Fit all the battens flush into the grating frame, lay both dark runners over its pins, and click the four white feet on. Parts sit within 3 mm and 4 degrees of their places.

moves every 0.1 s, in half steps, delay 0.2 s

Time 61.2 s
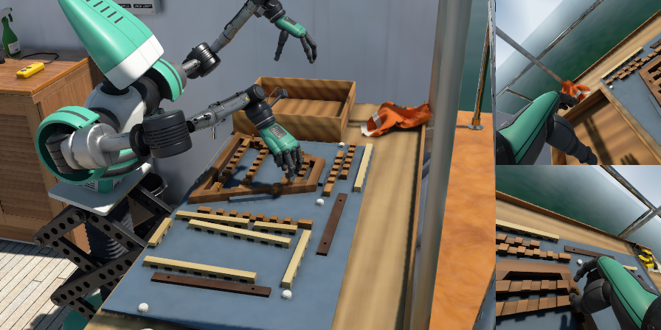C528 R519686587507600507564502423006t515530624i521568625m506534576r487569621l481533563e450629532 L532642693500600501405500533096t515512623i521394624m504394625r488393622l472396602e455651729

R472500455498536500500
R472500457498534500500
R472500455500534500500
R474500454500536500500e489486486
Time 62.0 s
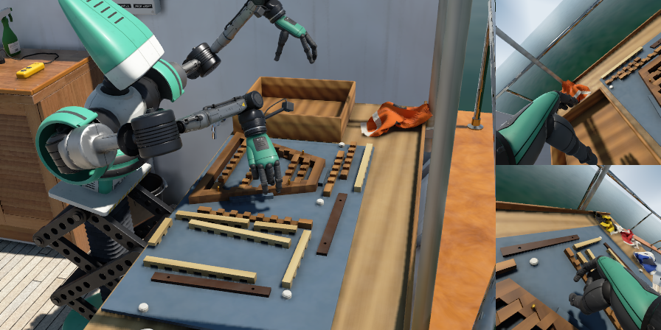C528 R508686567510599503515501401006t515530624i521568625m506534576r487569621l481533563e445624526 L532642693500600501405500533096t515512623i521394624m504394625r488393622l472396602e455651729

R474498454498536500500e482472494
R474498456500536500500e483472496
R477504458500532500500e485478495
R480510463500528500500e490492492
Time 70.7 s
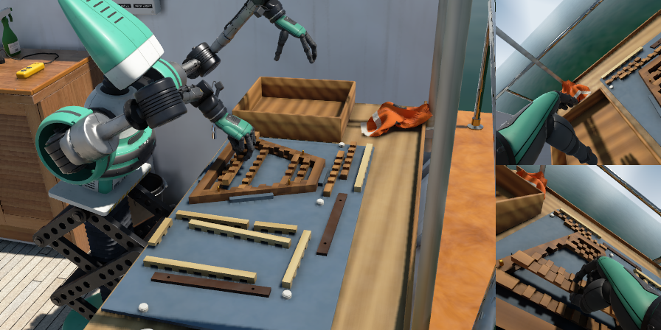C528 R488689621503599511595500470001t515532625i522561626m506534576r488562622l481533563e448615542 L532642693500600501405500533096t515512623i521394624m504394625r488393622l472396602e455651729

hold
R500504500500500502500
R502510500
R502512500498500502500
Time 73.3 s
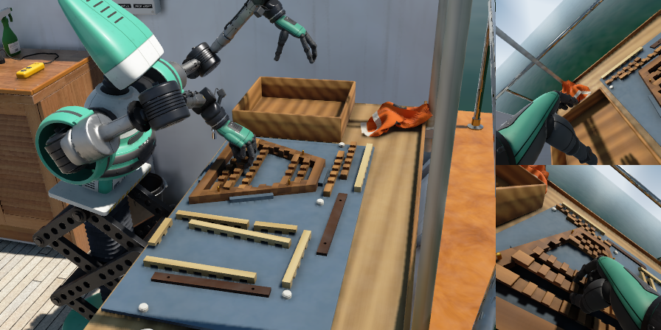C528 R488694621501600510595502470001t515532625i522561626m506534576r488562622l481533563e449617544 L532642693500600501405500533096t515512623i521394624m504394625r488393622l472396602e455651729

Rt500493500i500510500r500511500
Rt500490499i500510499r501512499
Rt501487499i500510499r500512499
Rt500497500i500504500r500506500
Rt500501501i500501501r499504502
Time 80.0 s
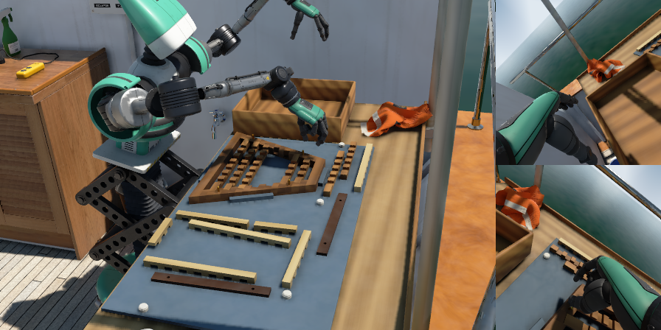C528 R544683626503599511596500472010t514527626i522568625m506534576r488569621l481533563e454625571 L550642752500600501405500532096t515512623i521394624m504394625r488393622l472396602e473651788

R550514426502498498500
R540522438
R525528462500500498500
R509528486
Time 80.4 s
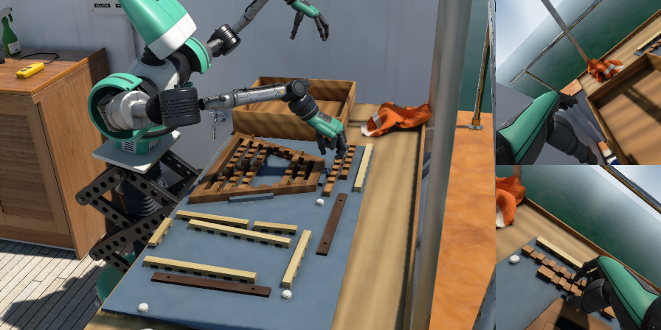C528 R554687610503599512596500473010t514527626i522568625m506534576r488569621l481533563e454631569 L550642752500600501405500532096t515512623i521394624m504394625r488393622l472396602e473651788

R502520498
hold
hold
hold
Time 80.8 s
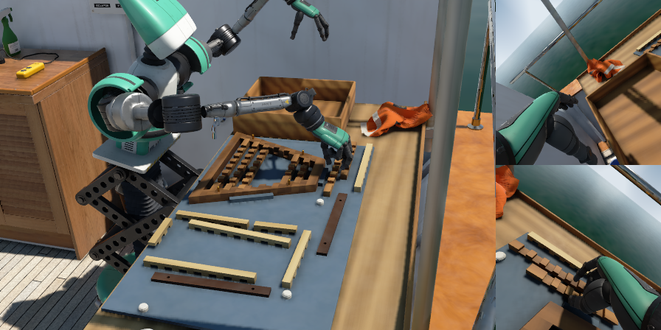C528 R556692608504599511596500472010t514527626i522568625m506534576r488569621l481533563e455633569 L550642752500600501405500532096t515512623i521394624m504394625r488393622l472396602e473651788

Rt501503498
hold
hold
Rt500501500
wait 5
R513494514497500496500
R529492529496502493500
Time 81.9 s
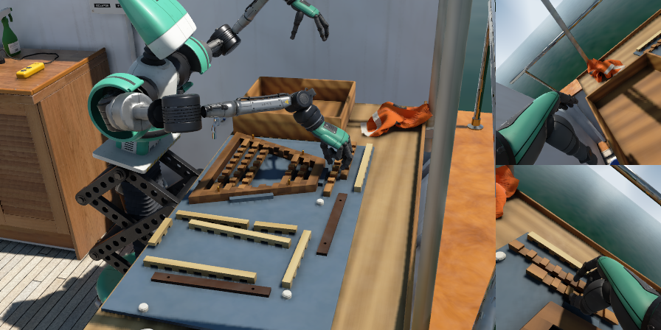C528 R556691608504599511596499472006t515530624i522568625m506534576r488569621l481533563e455633569 L550642752500600501405500532096t515512623i521394624m504394625r488393622l472396602e473651788

R542494544495502487500e533496540
R549498549495502485500e537498547
R539508541496502489500
R524518526496502493500
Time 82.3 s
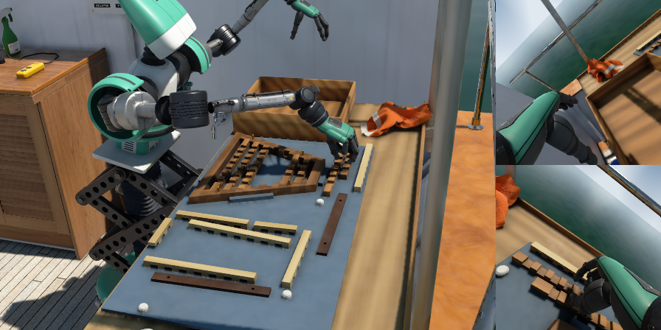C528 R564690616512599508595491471006t515530624i522568625m506534576r488569621l481533563e461632577 L550642752500600501405500532096t515512623i521394624m504394625r488393622l472396602e473651788

R510516510
R502510502
R505506497
R511502496
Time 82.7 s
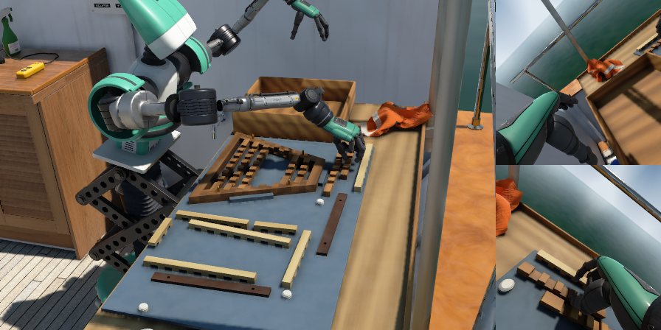C528 R568694620515599506595488470006t515530624i522568625m506534576r488569621l481533563e464634581 L550642752500600501405500532096t515512623i521394624m504394625r488393622l472396602e473651788

R513502495
R514502497
R515502495
R515502495
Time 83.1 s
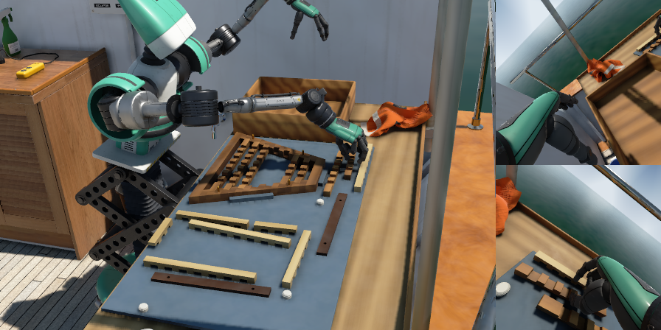C528 R570694619515599506595488471006t515530624i522568625m506534576r488569621l481533563e465636582 L549642752500600501405500532096t515512623i521394624m504394625r488393622l472396602e473651788

R515502495
R513502495
R503492495
R489482494500500502500
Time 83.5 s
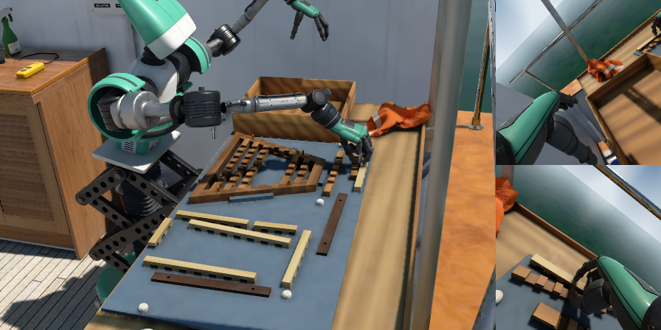C528 R574694618515599506595488471006t515530624i522568625m506534576r488569621l481533563e466637584 L549642752500600501405500532096t515512623i521394624m504394625r488393622l472396602e473651788

R468482484503498504500
R450492474504498507500e468482456
R440496468504498511500e463482453
R440498470504498511500e462486455
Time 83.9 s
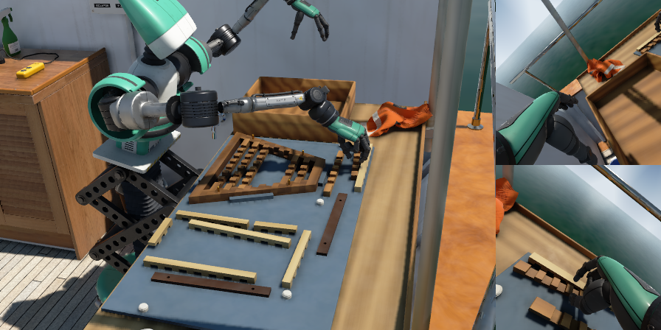C528 R567691615512599508595491471006t515530624i522568625m506534576r488569621l481533563e462634578 L550642752500600501405500532096t515512623i521394624m504394625r488393622l472396602e473651788

R450500474504498509500
R461498480504498509500
R477500488
hold
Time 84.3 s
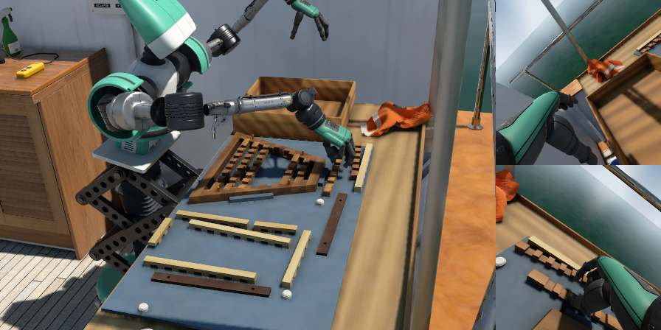C528 R556691609505599511596498472006t515530624i522568625m506534576r488569621l481533563e455632570 L549642752500600501405500532096t515512623i521394624m504394625r488393622l472396602e472651788

hold
hold
R500512500
R500524500
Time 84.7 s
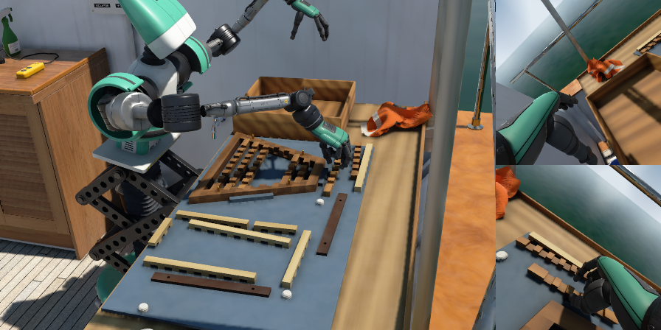C528 R555691609504599511596499473006t515530624i522568625m506534576r488569621l481533563e454632569 L550642752500600501405500532096t515512623i521394624m504394625r488393622l472396602e472651788

R500528500
R500524500
R498514500
Rt499497500
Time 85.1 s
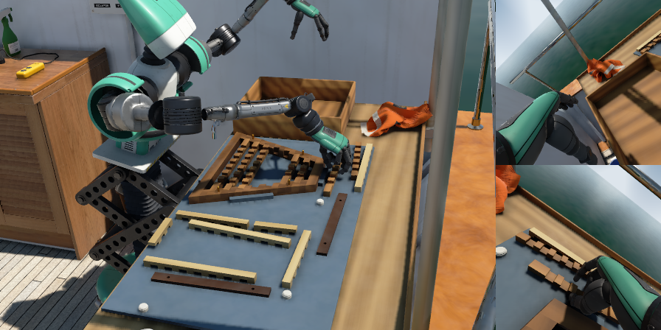C528 R556696609504599511596499473004t515532624i522568625m506534576r488569621l481533563e455635569 L550642752500600501405500532096t515512623i521394624m504394625r488393622l472396602e472651788

Rt499494501
Rt498491502
Rt499492502i499493500r500492500
Rt498496502
Rt498497502
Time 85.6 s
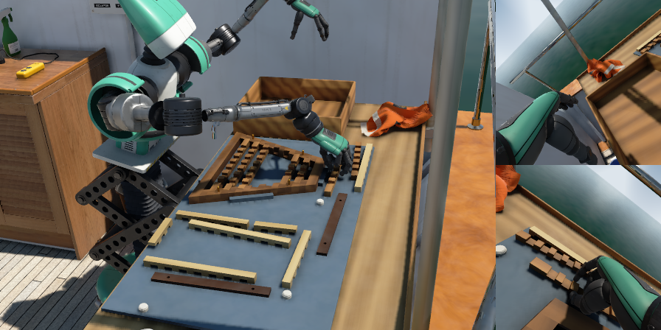C528 R556697609504599511596499473003t516533624i522568625m506534576r488569621l481533563e455635569 L550642752500600501405500532096t515512623i521394624m504394625r488393622l472396602e472651788

Ri500495500
Rt497497501i500493499r500498500
Rt497496500i500491499r500497500
Ri500490498r500496500
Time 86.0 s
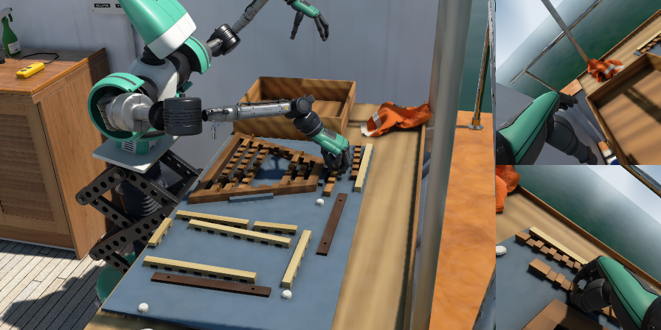C528 R556696609504599511596499473001t515533625i521563626m506534576r487562622l481533563e455635569 L550642752500600501405500532096t515512623i521394624m504394625r488393622l472396602e472651788

Rt497497499i500489497r501496499
Rt497498499i500490496
Rt497499498i500494497r501499498
Rt497501499i499498498r500500498
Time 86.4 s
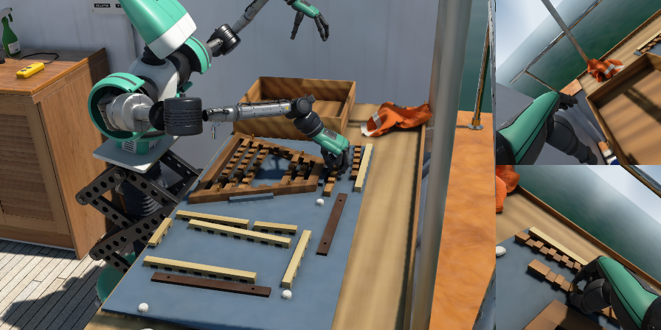C528 R556696609504599511596499472001t515531624i522559626m506534576r488560622l481533563e455635569 L550642752500600501405500532096t515512623i521394624m504394625r488393622l472396602e472651788

Rt497502500i498499498r499501498
Rt496503501i498498498r499501499
Rt497503501r499501501
R498504498t497503501i499494499r499500502
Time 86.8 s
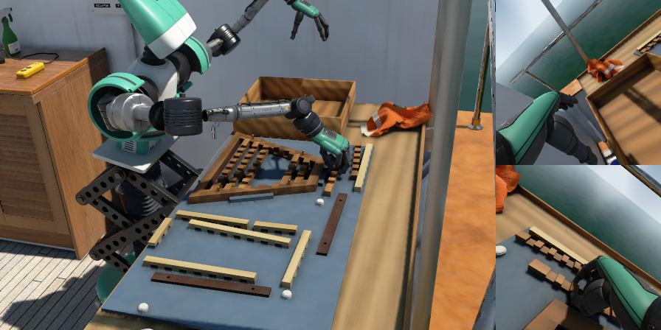C528 R556697609504599511596499473000t515533624i520563625m506534576r487562620l481533563e455635569 L550642752500600501405500532096t515512623i521394624m504394625r488393622l472396602e472651788

Rt498502501i500492499r500498503
Rt499500501i501490499r501496502
R498492498t500499500i502488499r502494501
R498476498t501499499i502487498r502494498
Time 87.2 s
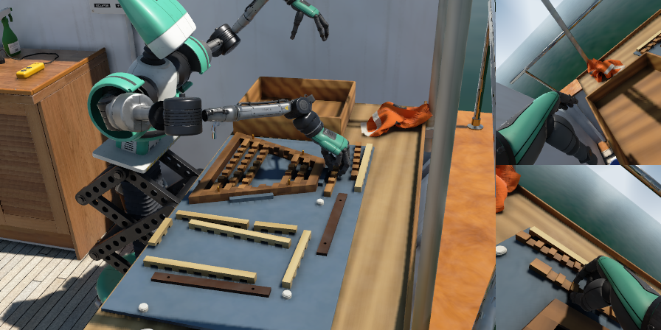C528 R556696609504599511596499472000t514534626i520562626m506534576r487562624l481533563e455635569 L549642752500600501405500532096t515512623i521394624m504394625r488393622l472396602e472651788

R496462501t502500497i501487496r502496496
R496454501t503503496i500495497r501502497e496476503
R484454503t503510494i499506499r499507498
R465456507
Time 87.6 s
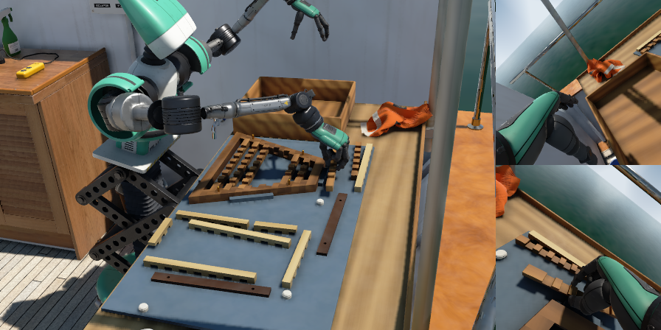C528 R555690608504599511596499472003t515526624i523555625m506534576r489559621l481533563e454632569 L549642752500600501405500532096t515512623i521394624m504394625r488393622l472396602e473651788

R437468511
R411486515500498502500t500505498i497499500r499497501
R397496518t499504499i497495500e443488461
R396500520t499505500i497492500e442486465
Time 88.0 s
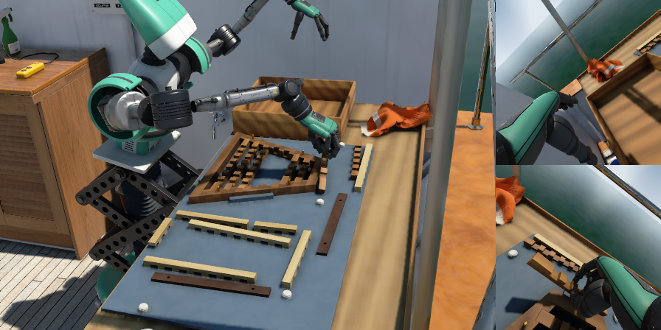C528 R543684611504599511596499473000t516534620i522564625m506534576r488564621l481533563e446628563 L550642752500600501405500532096t515512623i521394624m504394625r488393622l472396602e473651788

R398500520i499491499e440492466
R396502520501498504500t500502500i501499499e440498468
R402502519t501501500i502503500e448502474
R412504517i502505500e455506479
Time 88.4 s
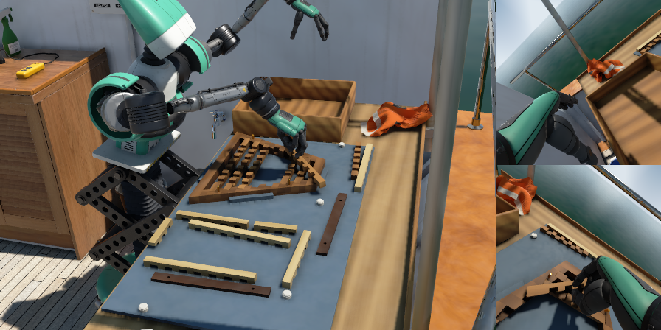C528 R520683615503599511597499474000t515539620i519556625m506534576r487561621l481533563e433626556 L549642752500600501405500532096t515512623i521394624m504394625r488393622l472396602e473651788

R437512511e468508484
R467526507e488510492
R488524502e500506498
R498512500
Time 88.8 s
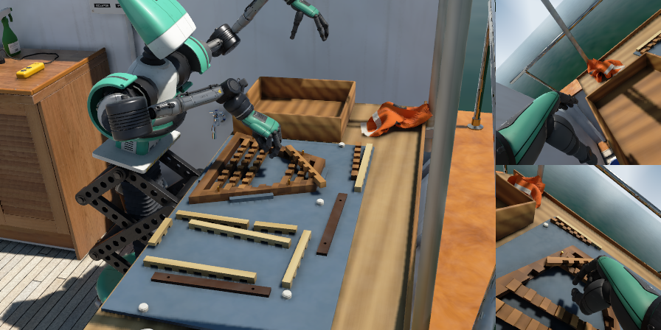C528 R507686617503599511597500474000t516539620i521560625m506534576r487561621l481533563e426628552 L549642752500600501405500532096t515512623i521394624m504394625r488393622l472396602e473651788

hold
hold
Rt499495502i500503500r500503500
Rt499491504i500508500r500508500
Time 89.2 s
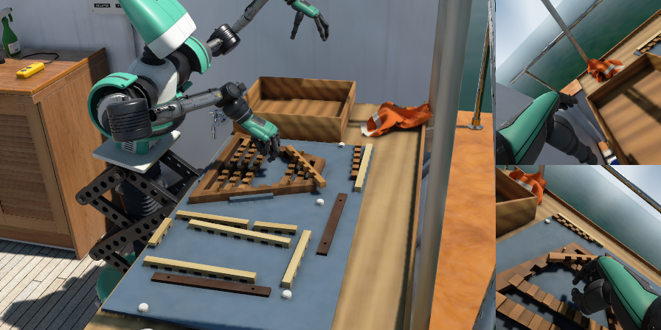C528 R506688617502599511597501474000t516539620i521561625m506534576r487561621l481533563e426628552 L549642752500600501405500532096t515512623i521394624m504394625r488393622l472396602e472651788

hold
hold
hold
hold
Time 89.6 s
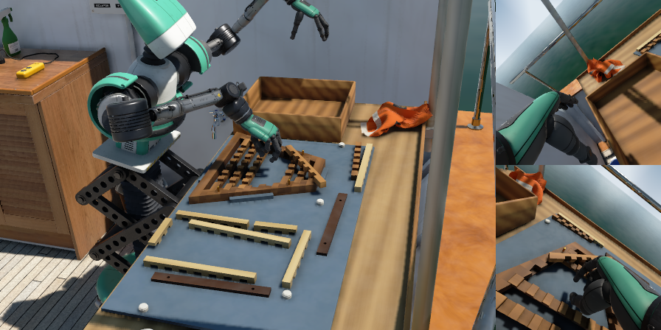C528 R506688617502599511597501474006t515530624i521568625m506534576r487569621l481533563e426628552 L549642752500600501405500532096t515512623i521394624m504394625r488393622l472396602e472651788

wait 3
R502484500500498500500
R508470498500494500500
R519474492496486501500
R530488488494476501500
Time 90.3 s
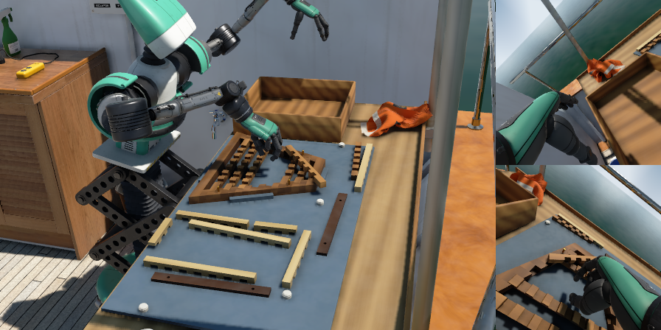C528 R507685617502599511597501476006t515530624i521569625m506534576r487569621l481533563e426628552 L550642752500600501405500532096t515512623i521394624m504394625r488393622l472396602e472651788

R536498488492470502500
R540500485492468502500
R540500485492468502500
R538500486492468502500
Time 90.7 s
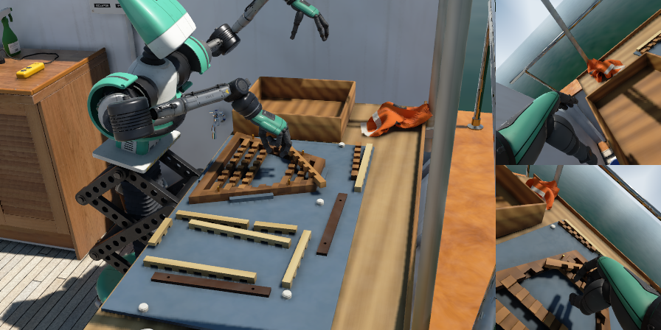C528 R515683614499600506600501496006t515530624i521569625m506534576r487569621l481533563e428628553 L550642752500600501405500532096t515512623i521394624m504394625r488393622l472396602e472651788

R538500486492468500500e518500508
R538500486492468500500e521498510
R536500486492470500500
R530500489492474502500
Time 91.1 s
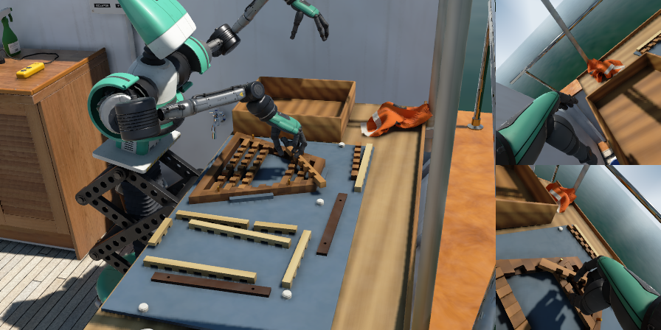C528 R523683611497600499598503520006t515530624i521569625m506534576r487569621l481533563e432628554 L550642752500600501405500532096t515512623i521394624m504394625r488393622l472396602e473651788

R521502492494482501500
R515504495498488500500
R507504496500494498500
hold
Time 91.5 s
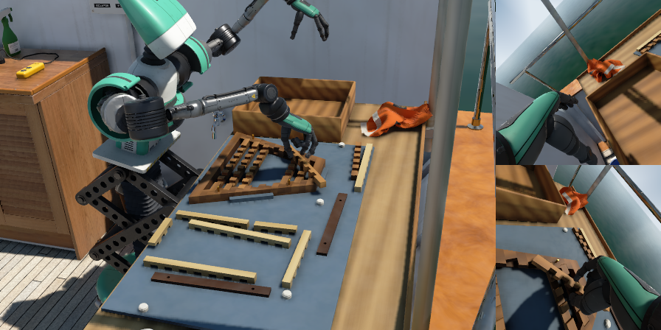C528 R528684609497600495594505534006t515530624i521569625m506534576r487569621l481533563e436630556 L550642752500600501405500532096t515512623i521394624m504394625r488393622l472396602e472651788

hold
hold
R500508502
R500518502498500502500
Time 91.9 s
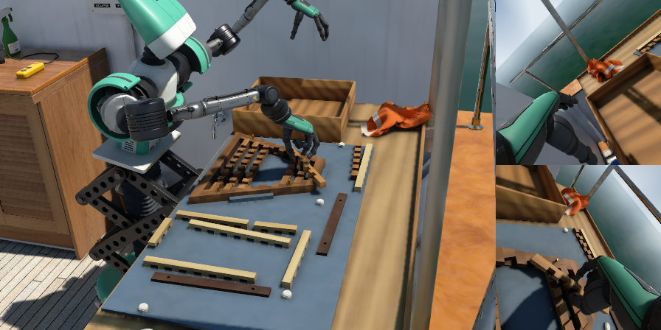C528 R529684609498600494594504535006t515530624i521569625m506534576r487569621l481533563e436630556 L549642752500600501405500532096t515512623i521394624m504394625r488393622l472396602e472651788

R500520502
R500512502500500500500
R500506500i500500501
Ri499502501
